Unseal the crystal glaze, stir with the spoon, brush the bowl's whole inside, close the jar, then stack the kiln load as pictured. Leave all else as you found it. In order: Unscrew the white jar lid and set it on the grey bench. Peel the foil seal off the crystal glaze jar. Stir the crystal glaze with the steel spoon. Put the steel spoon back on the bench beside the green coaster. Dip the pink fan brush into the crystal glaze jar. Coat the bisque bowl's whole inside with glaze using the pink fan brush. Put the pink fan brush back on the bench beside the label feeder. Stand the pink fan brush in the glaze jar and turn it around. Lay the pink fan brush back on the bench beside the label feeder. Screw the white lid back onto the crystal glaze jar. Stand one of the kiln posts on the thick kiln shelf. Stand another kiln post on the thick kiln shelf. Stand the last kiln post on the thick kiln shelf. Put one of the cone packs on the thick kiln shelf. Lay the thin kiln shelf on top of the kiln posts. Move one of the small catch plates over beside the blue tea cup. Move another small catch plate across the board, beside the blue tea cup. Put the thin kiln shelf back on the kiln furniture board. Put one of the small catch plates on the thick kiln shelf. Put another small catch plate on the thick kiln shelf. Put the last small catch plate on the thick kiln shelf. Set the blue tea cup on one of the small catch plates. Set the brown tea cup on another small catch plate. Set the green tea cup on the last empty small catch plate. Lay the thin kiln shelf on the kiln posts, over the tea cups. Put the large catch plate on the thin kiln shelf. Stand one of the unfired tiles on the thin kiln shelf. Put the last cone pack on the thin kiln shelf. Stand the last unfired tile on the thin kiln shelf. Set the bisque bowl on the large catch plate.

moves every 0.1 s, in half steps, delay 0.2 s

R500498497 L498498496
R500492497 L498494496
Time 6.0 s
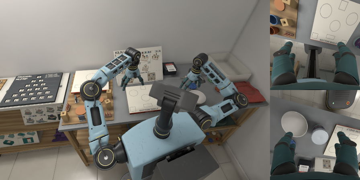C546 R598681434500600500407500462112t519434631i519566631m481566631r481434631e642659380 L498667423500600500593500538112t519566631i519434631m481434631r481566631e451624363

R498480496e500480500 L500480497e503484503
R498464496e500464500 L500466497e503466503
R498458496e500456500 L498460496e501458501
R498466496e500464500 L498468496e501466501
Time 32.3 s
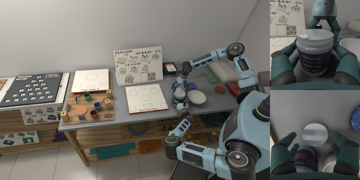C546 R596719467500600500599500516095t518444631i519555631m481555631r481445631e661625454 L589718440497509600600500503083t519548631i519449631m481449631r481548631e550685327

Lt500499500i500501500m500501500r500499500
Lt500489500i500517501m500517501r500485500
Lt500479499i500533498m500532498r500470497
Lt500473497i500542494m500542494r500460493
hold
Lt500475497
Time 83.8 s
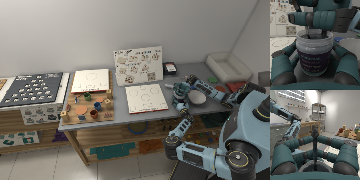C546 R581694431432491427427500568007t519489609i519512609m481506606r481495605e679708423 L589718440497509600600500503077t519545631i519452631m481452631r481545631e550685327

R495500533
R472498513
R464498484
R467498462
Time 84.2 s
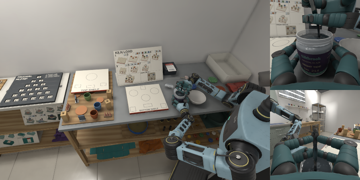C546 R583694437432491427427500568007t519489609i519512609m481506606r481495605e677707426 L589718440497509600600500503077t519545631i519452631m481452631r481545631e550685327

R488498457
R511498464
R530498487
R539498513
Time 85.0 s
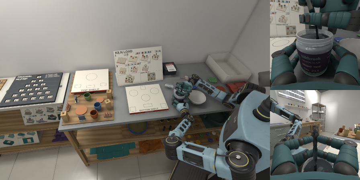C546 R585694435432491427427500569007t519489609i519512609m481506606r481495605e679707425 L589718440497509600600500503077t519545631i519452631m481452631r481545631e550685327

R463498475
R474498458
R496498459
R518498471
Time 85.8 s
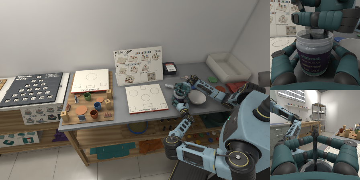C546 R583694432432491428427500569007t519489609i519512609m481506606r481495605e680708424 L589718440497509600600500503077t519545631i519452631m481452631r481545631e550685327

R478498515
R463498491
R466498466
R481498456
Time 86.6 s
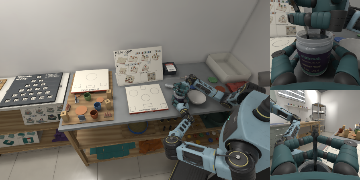C546 R580694431432491427427500568007t519489609i519512609m481506606r481495605e678708423 L589718440497509600600500503077t519545631i519452631m481452631r481545631e550685327

R515500537
R492498530
R471498506
R461498481
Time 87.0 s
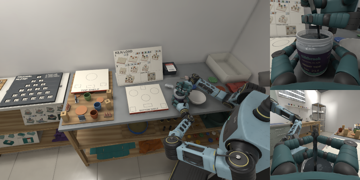C546 R584694437432491427427500568007t519489609i519512609m481506606r481495605e678707426 L589718440497509600600500503077t519545631i519452631m481452631r481545631e550685327

R471498461
R488498454
R498498466
hold
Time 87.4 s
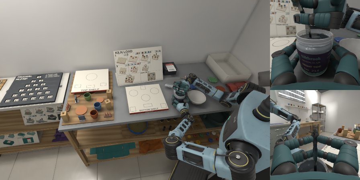C546 R579694433432491427427500568007t519489609i519512609m481506606r481495605e676708425 L589718440497509600600500503077t519545631i519452631m481452631r481545631e550685327

hold
hold
R518498500
R534498507
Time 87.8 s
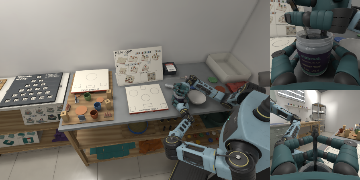C546 R579694431432491427427500568007t519489609i519512609m481506606r481495605e676709424 L589718440497509600600500503077t519545631i519452631m481452631r481545631e550685327

R539498522
R529500537
R506500535
R483498522
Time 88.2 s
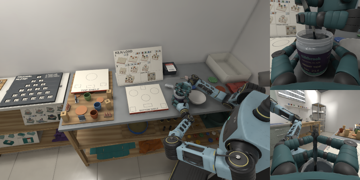C546 R584694433432491427427500568007t519489609i519512609m481506606r481495605e680708424 L589718440497509600600500503077t519545631i519452631m481452631r481545631e550685327

R467498495t500507496i500487488
R462498471
R476498457
R499498459e516504488
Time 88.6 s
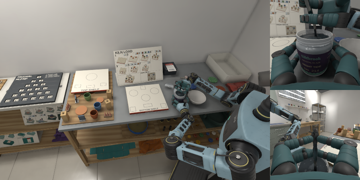C546 R580694436432491427427500568007t519489609i519512608m481506606r481494605e675707426 L589718440497509600600500503077t519545631i519452631m481452631r481545631e550685327

R524498479
R538498502
R535498526
R519498539
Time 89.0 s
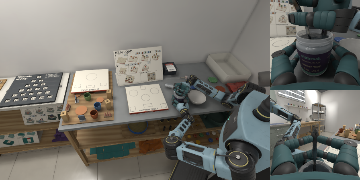C546 R581694431432491427427500569007t519488609i519512608m481506606r481494605e680708424 L589718440497509600600500503077t519545631i519452631m481452631r481545631e550685327

R496500531
R474498514
R464498484
R467498462
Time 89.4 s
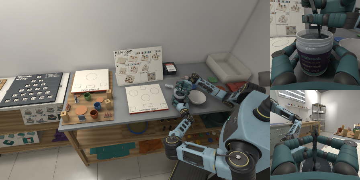C546 R584694437432491427427500568007t519488609i519511608m481506606r481494605e678706427 L589718440497509600600500503077t519545631i519452631m481452631r481545631e550685327

R486498455
R511498464
R531498490t500508495i501488490
R539498513
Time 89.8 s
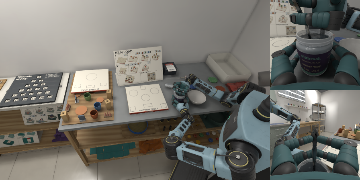C546 R579694432432491427427500568007t519488609i519511608m481506606r481494605e677708425 L589718440497509600600500503077t519545631i519452631m481452631r481545631e550685327

R530500532
R511500539
R486498525
R468496503
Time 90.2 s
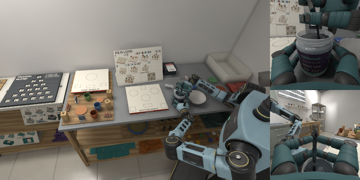C546 R585695436432491427427500568007t519488609i519511608m481506606r481494605e680707426 L589718440497509600600500503077t519545631i519452631m481452631r481545631e550685327

R463498475
R474498458
R496498456
R518498471
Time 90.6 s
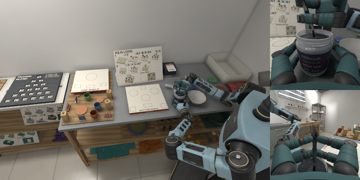C546 R579694434432491427427500568007t519488609i519511608m481506606r481494605e676707426 L589718440497509600600500503077t519545631i519452631m481452631r481545631e550685327

R535500499
R538498523
R523498537
R502498537
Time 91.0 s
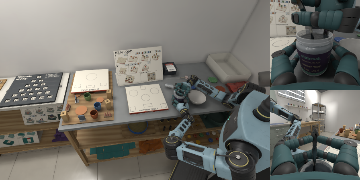C546 R583694432432491427427500569007t519488609i519511608m481506606r481494605e680707424 L589718440497509600600500503077t519545631i519452631m481452631r481545631e550685327

R478498515
R463498491
R466498466t500508494i501488491
R481498456
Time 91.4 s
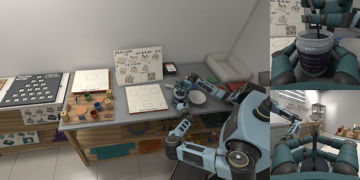C546 R582694437432491427427500568007t519488609i519511608m481506606r481494605e677707427 L589718440497509600600500503077t519545631i519452631m481452631r481545631e550685327

R506498463
R527498482
R537500509
R534500531
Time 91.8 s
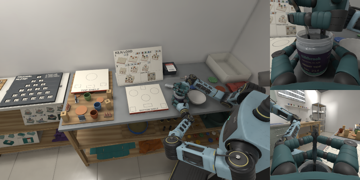C546 R580694431432491427427500568007t519488609i519512608m481506606r481494605e679708424 L589718440497509600600500503077t519545631i519452631m481452631r481545631e550685327

R515498537
R492498530
R471498506
R462498479
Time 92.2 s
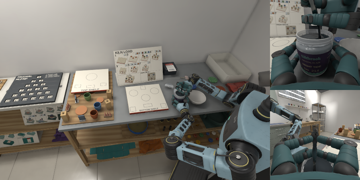C546 R585694436432491427427500568007t519488609i519512608m481506606r481494605e679707426 L589718440497509600600500503077t519545631i519452631m481452631r481545631e550685327

R471498461
R486498455
R498498466
hold
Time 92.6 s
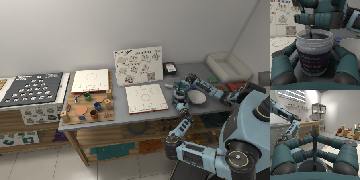C546 R579694432432491427427500568007t519488609i519512608m481506606r481494605e676708425 L589718440497509600600500503077t519545631i519452631m481452631r481545631e550685327

hold
hold
hold
hold
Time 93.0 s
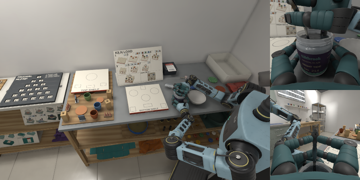C546 R579694430432491427427500568007t519488609i519512608m481506606r481494605e677708424 L589718440497509600600500503077t519545631i519452631m481452631r481545631e550685327

hold
hold
Rt500508493i501489492
hold
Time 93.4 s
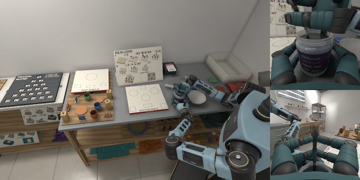C546 R579694431432491427427500568007t519488609i519512608m481506606r481494605e677708424 L589718440497509600600500503077t519545631i519452631m481452631r481545631e550685327

hold
hold
hold
hold
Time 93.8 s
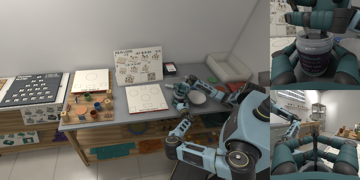C546 R579694431432491427427500568007t519489608i519512609m481506606r481495605e677708424 L589718440497509600600500503077t519545631i519452631m481452631r481545631e550685327

hold
hold
R506478505
R511458512
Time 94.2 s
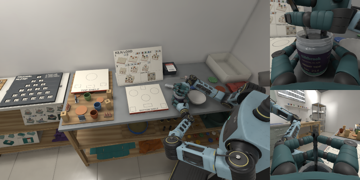C546 R579694431432491427427500568007t519489608i519512609m481506606r481495605e677708424 L589718440497509600600500503077t519545631i519452631m481452631r481545631e550685327

R512442511
R509438505t500508495i501488491r500505497
R504436501
R501438499
